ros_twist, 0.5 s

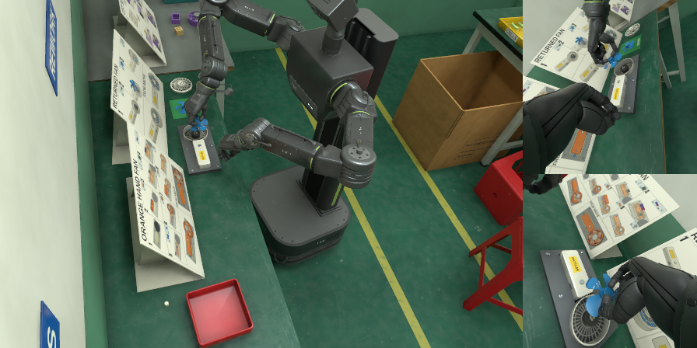R 501 -85 104, 0 1 -100, 92 38 1, 7, tips 14 25 91, 15 50 92, 5 38 54, -9 35 48, -18 35 44. L 462 115 125, 0 1 -100, -50 87 1, 0, tips 12 -41 100, 21 -39 103, 3 -42 106, -10 -42 102, -24 -44 92. Base. Camera 881 931 1169, -35 -53 -77, -89 46 9

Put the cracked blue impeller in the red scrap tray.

right_twist: {linear: {x: 0.001, y: 0.004, z: -0.001}, angular: {x: 0.00, y: 0.00, z: 0.00}}
right_gripper: {position: 0.000}
right_thumb: {thumb_x: 0.000, thumb_y: 0.000, thumb_z: 0.000}
right_index: {index_x: 0.000, index_y: 0.000, index_z: 0.000}
right_middle: {middle_x: 0.000, middle_y: 0.000, middle_z: 0.000}
right_ring: {ring_x: 0.000, ring_y: 0.000, ring_z: 0.000}
right_little: {little_x: 0.000, little_y: 0.000, little_z: 0.000}
left_twist: {linear: {x: 0.001, y: 0.004, z: -0.002}, angular: {x: -0.01, y: 0.00, z: 0.00}}
left_gripper: {position: 0.000}
left_thumb: {thumb_x: 0.000, thumb_y: 0.000, thumb_z: 0.000}
left_index: {index_x: 0.000, index_y: 0.000, index_z: 0.000}
left_middle: {middle_x: 0.000, middle_y: 0.000, middle_z: 0.000}
left_ring: {ring_x: 0.000, ring_y: 0.000, ring_z: 0.000}
left_little: {little_x: 0.000, little_y: 0.000, little_z: 0.000}
cmd_vel: {linear: {x: 0.058, y: 0.197}, angular: {z: 0.254}}
